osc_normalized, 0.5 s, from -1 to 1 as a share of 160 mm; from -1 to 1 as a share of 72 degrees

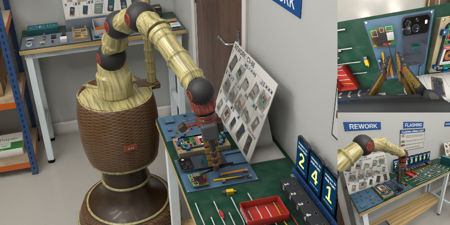R 773 153 848, 2 14 -99, -97 24 2, 16. Base. Camera 2009 -394 1782, -84 27 -48, 34 94 -7

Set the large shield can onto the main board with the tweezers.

[0.002, -0.016, -0.026, 0.015, -0.002, 0.007, 0.77, 0.000, 0.000, 0.000]
